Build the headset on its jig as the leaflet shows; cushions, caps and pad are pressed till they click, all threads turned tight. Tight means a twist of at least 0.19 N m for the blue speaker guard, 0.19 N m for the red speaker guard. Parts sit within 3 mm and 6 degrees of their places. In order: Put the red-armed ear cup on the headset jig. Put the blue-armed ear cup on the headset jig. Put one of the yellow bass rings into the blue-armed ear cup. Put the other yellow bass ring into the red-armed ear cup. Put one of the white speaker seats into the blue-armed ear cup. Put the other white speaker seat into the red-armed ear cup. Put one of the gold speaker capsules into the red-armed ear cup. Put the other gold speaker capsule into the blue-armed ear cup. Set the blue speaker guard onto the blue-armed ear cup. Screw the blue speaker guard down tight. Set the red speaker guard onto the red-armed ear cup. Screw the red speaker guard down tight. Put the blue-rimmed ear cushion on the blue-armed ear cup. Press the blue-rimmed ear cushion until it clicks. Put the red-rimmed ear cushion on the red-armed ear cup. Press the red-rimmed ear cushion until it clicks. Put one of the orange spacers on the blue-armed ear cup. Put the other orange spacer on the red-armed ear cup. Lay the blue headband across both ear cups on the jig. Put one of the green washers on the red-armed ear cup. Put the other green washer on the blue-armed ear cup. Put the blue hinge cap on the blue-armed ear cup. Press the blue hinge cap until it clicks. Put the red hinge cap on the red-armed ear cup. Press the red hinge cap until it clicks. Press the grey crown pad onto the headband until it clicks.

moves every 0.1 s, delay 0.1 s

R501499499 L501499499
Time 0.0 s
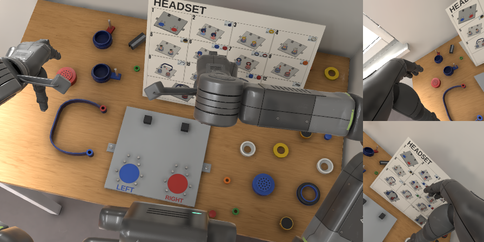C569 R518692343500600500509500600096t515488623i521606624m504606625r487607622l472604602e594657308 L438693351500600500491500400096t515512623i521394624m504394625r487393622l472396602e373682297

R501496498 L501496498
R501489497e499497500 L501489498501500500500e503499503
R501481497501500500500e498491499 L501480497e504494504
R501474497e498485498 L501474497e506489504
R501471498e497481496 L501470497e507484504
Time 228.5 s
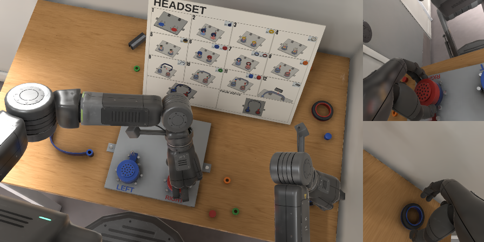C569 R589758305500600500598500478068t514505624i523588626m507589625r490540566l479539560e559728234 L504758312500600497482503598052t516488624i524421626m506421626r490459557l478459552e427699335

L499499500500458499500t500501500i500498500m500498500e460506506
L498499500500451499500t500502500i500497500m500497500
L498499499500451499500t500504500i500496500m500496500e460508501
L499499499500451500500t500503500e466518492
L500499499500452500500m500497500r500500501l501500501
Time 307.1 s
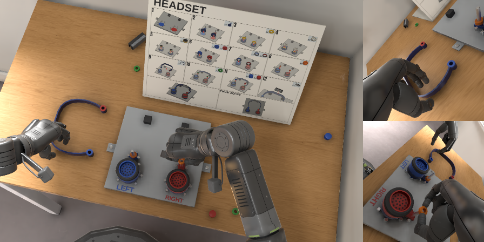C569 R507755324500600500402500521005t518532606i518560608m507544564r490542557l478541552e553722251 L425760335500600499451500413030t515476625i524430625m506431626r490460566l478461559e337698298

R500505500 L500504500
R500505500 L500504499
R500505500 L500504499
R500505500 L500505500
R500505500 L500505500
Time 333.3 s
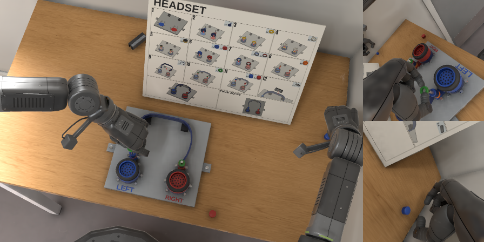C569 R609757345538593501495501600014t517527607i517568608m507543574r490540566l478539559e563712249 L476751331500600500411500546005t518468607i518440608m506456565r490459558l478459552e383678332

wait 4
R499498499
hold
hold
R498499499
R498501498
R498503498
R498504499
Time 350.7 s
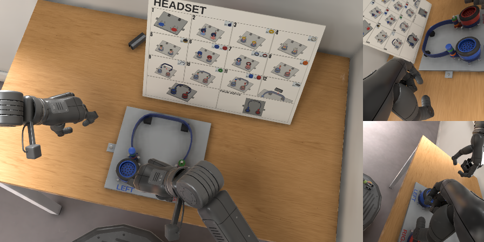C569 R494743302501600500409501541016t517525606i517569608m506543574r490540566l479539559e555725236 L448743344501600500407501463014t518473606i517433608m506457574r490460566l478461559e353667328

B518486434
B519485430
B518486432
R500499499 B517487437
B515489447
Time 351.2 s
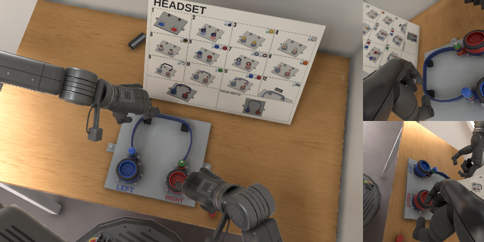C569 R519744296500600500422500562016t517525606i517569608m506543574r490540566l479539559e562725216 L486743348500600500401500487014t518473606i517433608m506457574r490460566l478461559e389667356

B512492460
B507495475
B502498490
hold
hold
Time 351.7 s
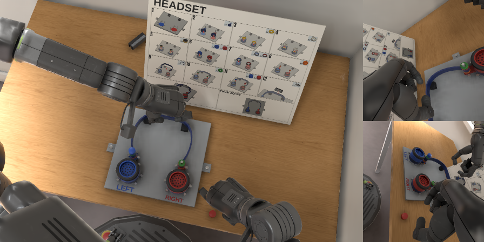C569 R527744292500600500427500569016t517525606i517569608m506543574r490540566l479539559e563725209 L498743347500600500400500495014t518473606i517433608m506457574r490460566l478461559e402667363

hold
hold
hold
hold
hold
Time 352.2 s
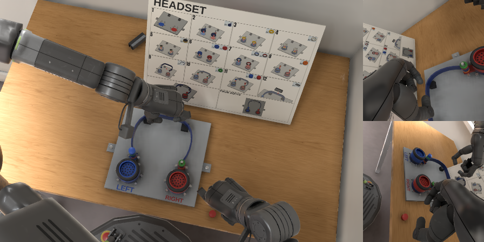C569 R527744292500600500427500569016t517525606i517569608m506543574r490540566l479539559e563725209 L498743347500600500400500495014t518473606i517433608m506457574r490460566l478461559e402667363

R500501500
R499508500
R499516501
R498525502500499500500
R498530502
R499531501
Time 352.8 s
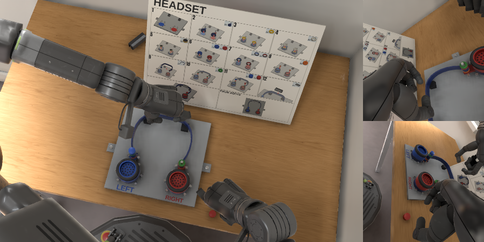C569 R527751293500600499427500568016t517525606i517569608m506543574r490540566l479539559e561727207 L498743347500600500400500495014t518473606i517433608m506457574r490460566l478461559e402667363

R500528500
R500525500501499500500
R500522499
R500517500
R500514500
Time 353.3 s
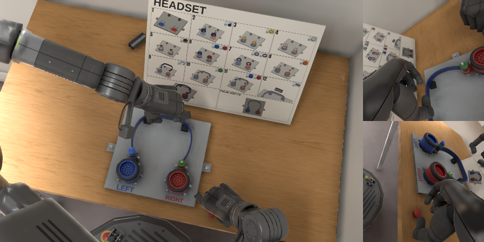C569 R526766293500600500426500567016t517525606i517569608m506543574r490540566l479539559e558729204 L498743347500600500400500495014t518473606i517433608m506457574r490460566l478461559e402667363

R500510499
R500506499
hold
hold
R500500500
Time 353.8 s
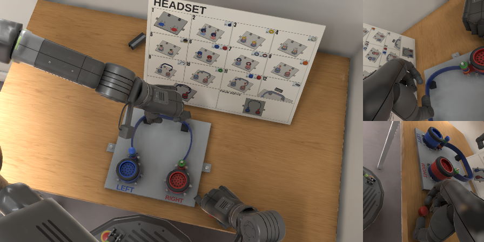C569 R526769293500600500426500567016t517525606i517569608m506543574r490540566l479539559e557729203 L498743347500600500400500495014t518473606i517433608m506457574r490460566l478461559e402667363

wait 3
Rt500502500i500497500
Rt500504500i501495500
Rt500504500
Rt500503500i501495500
Rt500502500i500495500
Rt500502500i500495500
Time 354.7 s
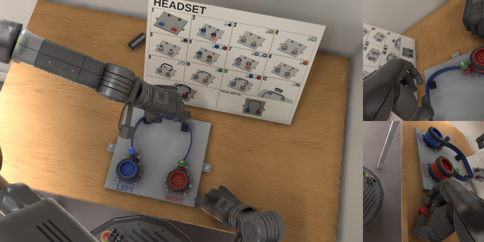C569 R526769293500600500426500567008t517530607i518562608m506543574r490540566l479539559e557729203 L498743347500600500400500495014t518473606i517433608m506457574r490460566l478461559e402667363

Rt500503500i500495500
Rt500500499i500499499
Rt501502498i501497498m500500497r500501498l500501498
Rr500500497l501500497
R500498500t501504498i501496498m500500497l501500497 L499499501
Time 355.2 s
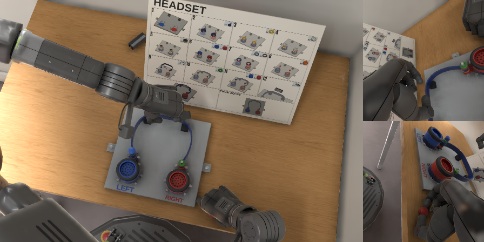C569 R526769293500600500426500567006t518531606i518560608m506543572r490540564l479539557e557729203 L498743347500600500400500495014t518473606i517433608m506457574r490460566l478461559e402667363

R500490500t500503499m500500497r500500497l501501498 L490500507501502500500
R500480500m500500497r500500497l500500498 L480500515502503500500
R499467502t499502499i500495498m500500497l500500498e505498509 L468501525503505500500
R495460506m500500497r500500497l500500498 L460501531503507500500
R487462519500496500500 L455501534503508500500
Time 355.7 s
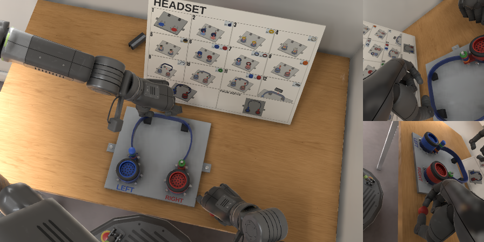C569 R526760294500600500426500567005t518532606i518560608m506543568r490540561l479539554e559728207 L489744355500600503400500501014t518473606i517433608m506457574r490460566l478461559e391664360

R479472532499492500500i501495498m500500497r500501498l500501498 L454502536503508500500
R474484542499489500500 L454502536503509500500
R473494543500489500500 L454502536503509500500
R476499539500490500500m500501499r500501499l500501500 L455501536503509500500
R479499533500492501500 L458501536503509500500
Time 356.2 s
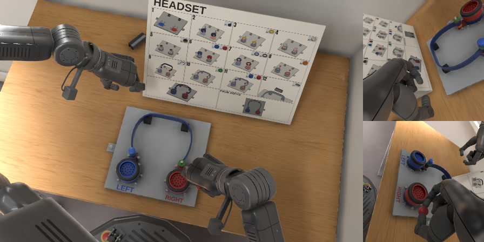C569 R515750312500600500417501555005t518532606i518560608m506543565r490541558l479541552e556729234 L465745374502600508401501515014t518473606i517433608m506457574r490460566l478461559e375664350

R483499527501493501500 L470501542503509500500
R486499521501495500500 L485502547503509500500e516501512
R491500515501496500500 L507503549503507500500
R494499510 L525502549504506500500
R498499505 L534503545
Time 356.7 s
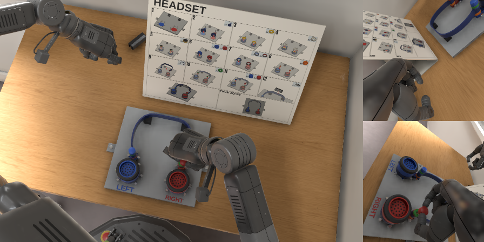C569 R507750324500600500411500546005t518532606i518560608m506544564r490541558l478541552e552727246 L459747399504599512404500529014t518473606i517433608m506457574r490460566l478461559e384666356

R500499501500500500500 L535502543
R500499499 L531504539e551512518
L525508533e548513513
L517513523
L510517513
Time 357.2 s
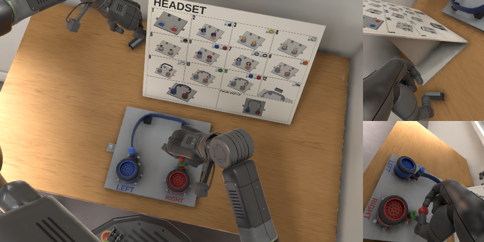C569 R507750325500600500411500546005t518532606i518560608m506544564r490541558l478541552e552727247 L473750417504599513405500530014t518473606i517433608m506457574r490460566l478461559e409673364

L504516505
L500512501
L499506499
hold
hold
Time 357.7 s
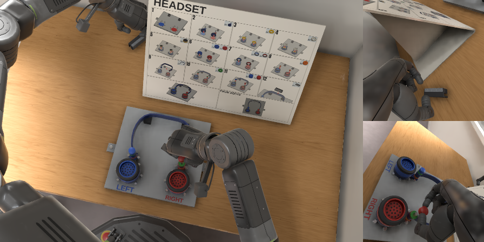C569 R507750324500600500411500546005t518532606i518560608m506544564r490541558l478541552e552727247 L474757419504599513405500530014t518473606i517433608m506457574r490460566l478461559e413677364

hold
hold
hold
L500497499
hold
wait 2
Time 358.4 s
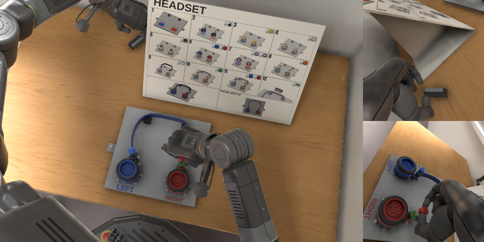C569 R507750324500600500411500546005t518532606i518560608m506544564r490541558l478541552e552727247 L475756419504599513405500530014t518473606i517433608m506457574r490460566l478461559e413677364

hold
R501501499
R501504498
R501505498
R500505498
R500505499
R500505498
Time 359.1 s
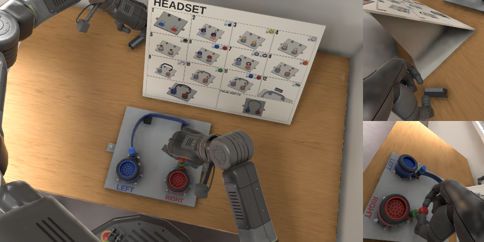C569 R507753324500600500411500546005t518532606i518560608m506544564r490541558l478541552e551728246 L474756419504599513405500530014t518473606i517433608m506457574r490460566l478461559e413677364

R500505498t499501500i501494497r499501499
R500505499
R500505499
R500504499
R500503499
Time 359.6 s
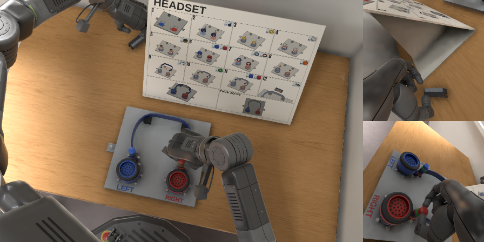C569 R507756324500600499411500546006t517531607i518560608m506544564r490542557l478541552e551728245 L474756419504599513405500530014t518473606i517433608m506457574r490460566l478461559e413677364

R500502499
hold
hold
Ri501496498
Rt500501500i500499500
Rt500499500i500501500
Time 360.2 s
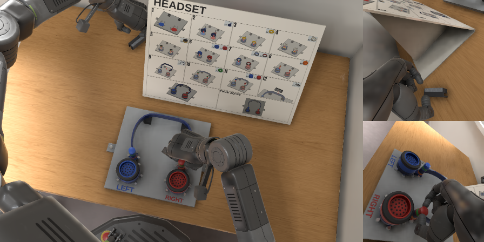C569 R507756324500600500411500546006t517531607i518560608m506544564r490542557l478541552e551728245 L474756419504599513405500530014t518473606i517433608m506457574r490460566l478461559e413677364

Rt500498500i500501500
Rt500498500i500502500
Rt500497500i500502500
Rt500495500i499506500m500500502r500499501l500499501
Rt500497500i499505500m500499505r500500502l501498503
Rm500499507r500499506l500499503
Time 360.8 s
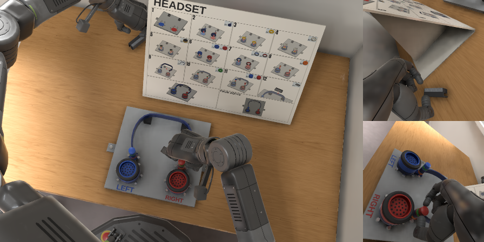C569 R507756324500600500411500546014t517526607i517567608m506544568r490542559l478540554e551728245 L474756419504599513405500530014t518473606i517433608m506457574r490460566l478461559e413677364

Rt500501500m500500506
R501498499m500500505l500500502
R501495499r500500502
R501492499r500500502l501500502
R500490499r500500502
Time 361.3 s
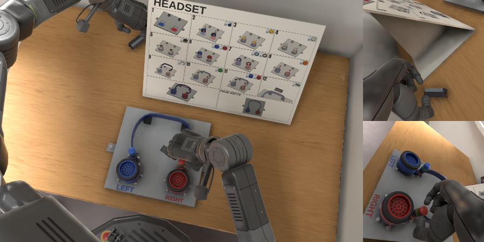C569 R507755324500600500411500546014t518527607i517567608m506543574r490541564l478540557e551728245 L474756419504599513405500530014t518473606i517433608m506457574r490460566l478461559e413677364

R500490499l500500502
Rr500499501
Rr500499501
Rl501500501
hold
Rl501499501
Rt500505500i501495500
hold
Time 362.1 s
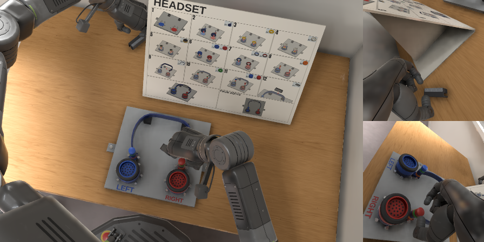C569 R507753324500600500411500546012t518528607i517567608m506543574r490540566l479539560e551728246 L474756419504599513405500530014t518473606i517433608m506457574r490460566l478461559e413677364

Ri501495500
Rt500502499i500495500
Ri500495500
Rt500501500i500495500
Rt500503500i501495500
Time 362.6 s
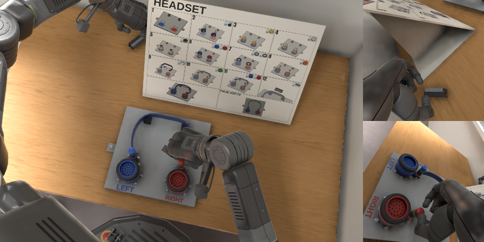C569 R507753324500600500411500546003t518532606i518558608m506543574r490540566l479539560e551728246 L474756419504599513405500530014t518473606i517433608m506457574r490460566l478461559e413677364

Rt500504500i501495500
Rt500504500i501495500
Rt500503500i500496500
Rt500503500i500497499
Rt500503499
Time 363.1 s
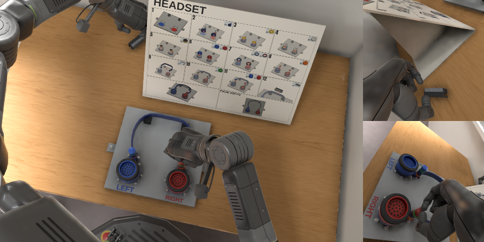C569 R507753324500600500411500546000t518537607i519552608m507543574r490540566l479539560e551728246 L474756419504599513405500530014t518473606i517433608m506457574r490460566l478461559e413677364

R500500499t500504500
R500502499t500504500
R500504499t500504500
R500505499t500502499i500497499r500500499l500500499
R500507499t501503498i501495498m500500498r500501498l500500498
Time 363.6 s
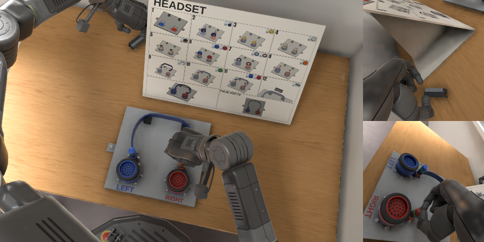C569 R507754324500600500411500546000t517540606i519552607m507543574r490540566l479539559e551728246 L474756419504599514405500530014t518473606i517433608m506457574r490460566l478461559e413677364

R500509499t501506496i501492496m500500497r500500497l501500497e495504497
R501511498t502509495i502491495m500500497r500500497
R502512498t501509496m500500497r500500497l501501497
R502514497m500500497r500500497
R502515497m500500497r500500497l500500498
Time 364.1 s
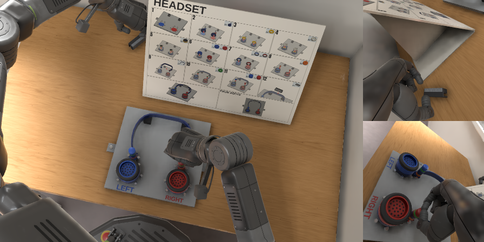C569 R507754325499600501411499546000t518540604i520550605m507543569r490540561l479540555e550728245 L474756419504599514405500530014t518473606i517433608m506457574r490460566l478461559e413677364

R502518497m500500497r500500497l500500498
R502520497m500500497l500500498
R501499500500500500500i501492498m500500497r500501497l500501498
Rt501509498m500500497l500501498
Rm500501498
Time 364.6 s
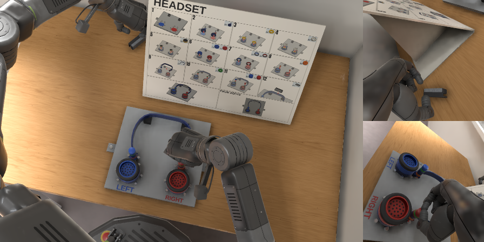C569 R507754325499600501411499546000t518540606i520550607m507544565r490541558l478540552e550728246 L474757419504599513405500530014t518473606i517433608m506457574r490460566l478461559e413677364

Rt501509495i501492495m500501498r500501499l500501499
Rm500501499l500501499
Rr500501499
Rr500501499 Lt500501501i500498502m500500501
Lt500506509i500491511m499499512
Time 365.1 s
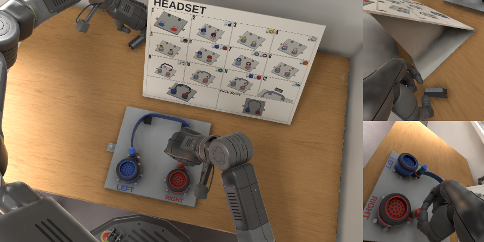C569 R506754325499600501411499546000t517540606i520550607m507545563r490542556l478542551e550728245 L474756419504599514405500530014t518474607i517433609m506457574r490460566l478461559e413677364

Rr499502499 Lt501520517i501477517m499489532
Lt501531516i503468513m499460547
Lt498531507i505475505m501441537
Lt497519500i505486499m501454518
Lt497509498i504494499m501471502
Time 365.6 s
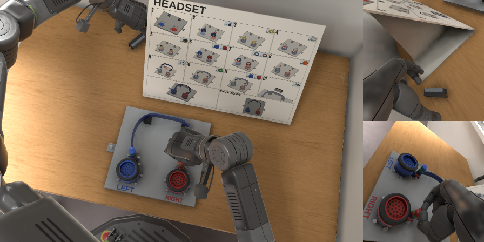C569 R506754325499600501411499546000t517540606i520550607m507545563r489543556l478542551e550728245 L474756419504599513405500530093t517509624i522397625m506405626r490460566l478461559e413677364

Ri502493495
Rt502508495 Lm500494500
Ri502493496
R502496499t501506497i501495497m500500501r500499501l500500501 L500499499500501500500t500489501i500508501m500507500
R505487498500501500500t501498500i500505500m500498503r501498503 L500500499500502500500t500483501i500512501m500512500
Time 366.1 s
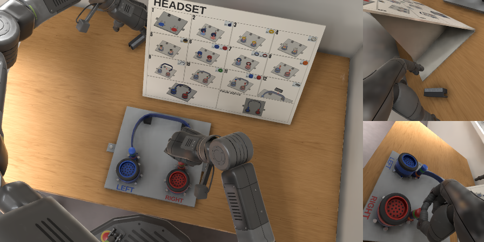C569 R507753325499600501411499546000t517540605i519550607m507545563r490543556l478542551e550728245 L474756419504599513405500531093t515506624i524399625m506398625r490460566l478461559e413677364

R515481496500508500500t500489501i498516501m500499507r500499505l501498505 L501501498500503500500t500484501i500512501m500512500
R529482492500518499500t500486501i498519501r500498506l501498507 L501501498500503500500t500486500i500512500m500512500e503507498
R541487489500525499500t499487501i498514501m499500506r500499504l501498506 L500501498500503500500t500486500i500512500m500512500
R546490489500529500500m499500505r500500502l501499504 L499501498500503500500i500511500m500512500
R547492489499529500500r500500502l500500502 L500501498500503500500t500495500i500511500m500512500
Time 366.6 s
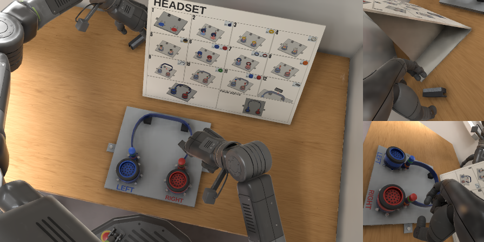C569 R522747322500600501430500572016t517525606i517569608m506543572r490541563l479539558e556728236 L475758419505599513407500536055t515486624i524416625m506415625r490460566l478461559e415680364

R544493490499528500500r500500502l500500501 L500501499500503500500t500497500i500505500m500505500
R539494491500525500500r500500502 L500502499500503500500i500504500m500505500
R535495491500522500500r500500502 L500502499500503500500t500497500m500501500r500500499
R530496492500519499500e500502486 L500502498500503500500t500500501m500502500r500499500
R524497494500515499500 L500501498500503500500t500498500i500502500m500501500
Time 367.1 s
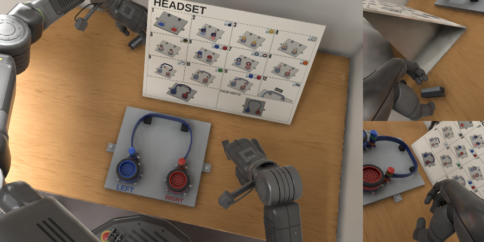C569 R543744317500600500469500595017t517524606i517569608m506543574r490541566l478539559e559728225 L475759419506599512409500541045t515483625i524423626m506423625r490460566l478461559e418682364

R518497495500511500500 L500501499500503500500t500501500i500501500r500500501
R513498496500507500500 L500501499500503500500
R508498497500504500500 L501501499501503500500t500501500
L501502498
L500504499500502500500
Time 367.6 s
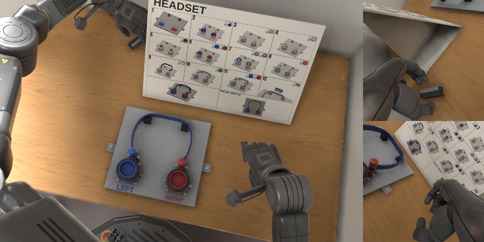C569 R547743316500600500478500598017t517524606i517569608m506543574r490541566l478539559e559728223 L475761419506599513411500545044t515483624i524424626m506424625r490460566l478461559e421683363

L499506499
L500506499
L500505499
L501503499
L500501499
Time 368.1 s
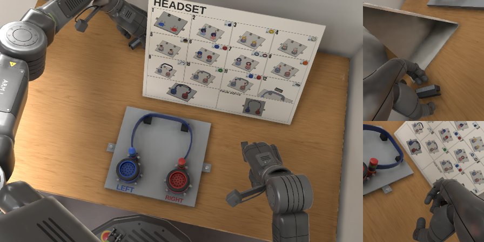C569 R547743316500600500478500598017t517524606i517569608m506543574r490541566l478539559e559728223 L475764419507599512411500546044t515483624i524424626m506424625r490460566l478461559e425686363

hold
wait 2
Lt500495500i500506500m500505500
hold
Lt500495500i500506500m500505500
Lt500496500i500506500m500505500
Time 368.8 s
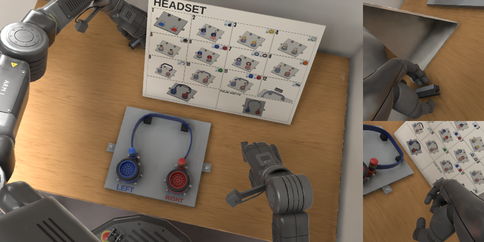C569 R547743316500600500478500598017t517524606i517569608m506543574r490541566l478539559e559728223 L475764419507599512411500546034t515478624i524430626m506428625r490460566l478461559e425686363

Lt500496500i500506500m500505500
Lt500496500i500506500m500505500
Lt500496500i500506500m500505500
Lt500495500i500506500m500505500
Lt500495500i500506500m500505500
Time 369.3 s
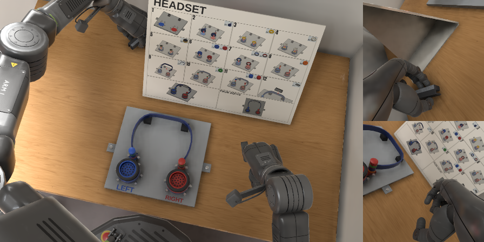C569 R547743316500600500478500598017t517524606i517569608m506543574r490541566l478539559e559728223 L475764419507599512411500546020t515473624i524439626m506436625r490460566l478461559e425686363

Lt500495500i500506500m500505500
Lt499500500i500503500m500503500
Lt500493498i499504498m500503498r500500499
Lt501486496i499506497m500505497r500500497l501499498
Lt502480494i498508497m500507497
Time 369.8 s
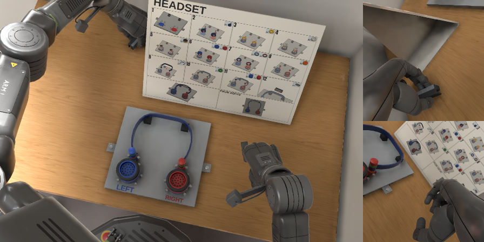C569 R547744316500600500478500598017t517524606i517569608m506543574r490541566l478539559e559728223 L475764419507599512411500546015t515471624i524442625m506439625r490460565l479461558e425686363

L500493499t502482494r500500497l501499497
L500482498t502482495i498510497m500508497r500500497
L498469496t501483495r500500497l500500498
L493460490t501484495i498511496r500500497l500500498
L484463479
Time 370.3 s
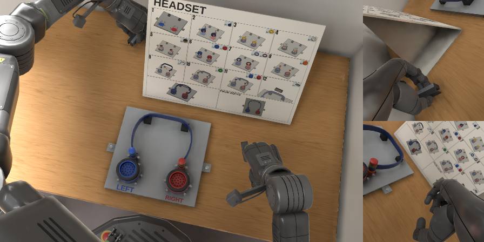C569 R547743316500600500478500598017t517524606i517569608m506543574r490541566l478539559e559728223 L474754418506599512411500546014t515469624i524442626m507439625r490460561l479460555e415679364

L475475466i498510496r500499497l500499498
L470488457500500500500
L469495455e446486481
L470498454500505500500r500499498l500499498e456488481
L473499452499513500500e465491482
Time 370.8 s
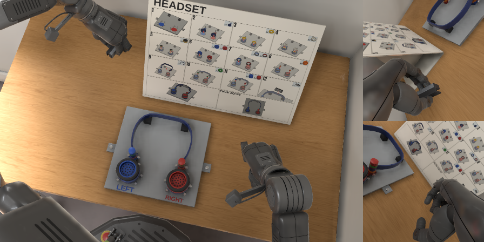C569 R547743316500600500478500598017t517524606i517569608m506543574r490541566l478539559e559728223 L459747398506599513412499547014t515470624i524442626m507439625r490459558l478459553e386670357

L486499452499522500500
L506500454499528500500r500499499
L527500459499532500500
L540500465499533500500
L545499470500533500500e544505521
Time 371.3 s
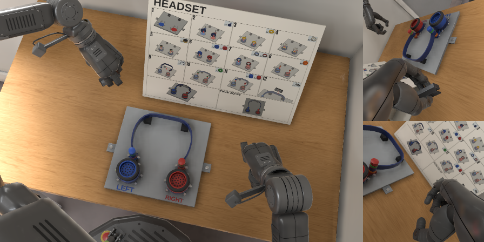C569 R547743316500600500478500598017t517524606i517569608m506543574r490541566l478539559e559728223 L463748377512599508443500582014t515470624i524442626m507439625r490458556l478458551e387671357

L546499471500533500500e549503520
L545498472500531501500
L543499472500530500500
L540499474500528500500
L535499477500525500500
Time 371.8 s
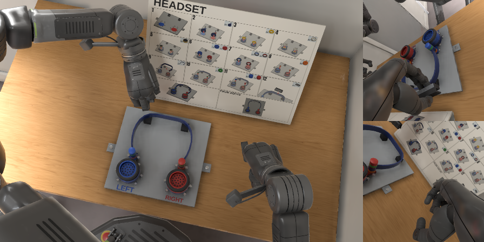C569 R547743316500600500478500598017t517524606i517569608m506543574r490541566l478539559e559728223 L485748362514599501494500600014t515470624i524442626m507439625r490458556l478458551e413674365

L530499480500520500500e542502503
L523500484500516500500e534500501
L517502488500511500500
L510504492500507500500
L504504496
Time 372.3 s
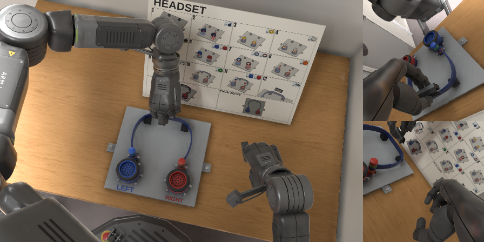C569 R547744316500600500478500598017t517524606i517569608m506543574r490541566l478539559e559728223 L497749355513599497521500598014t515470624i524442626m507439625r490458556l478458551e429675365

L501502499
hold
L500499499
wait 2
L499500499
L499501498500499500500
